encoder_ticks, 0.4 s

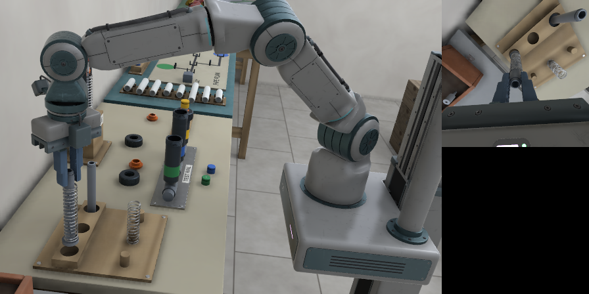R joints -40 45 -28 65 21 74 50, 629 270 1015, 0 0 -100, -60 -80 0, 18. Torso joints 504. Camera 390 1003 1469, -3 -90 -44, -99 -2 12
1591,2561,1725,2790,2283,2894,2618,18,504

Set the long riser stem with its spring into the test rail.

1603,2456,1705,2871,2255,2920,2597,12,504
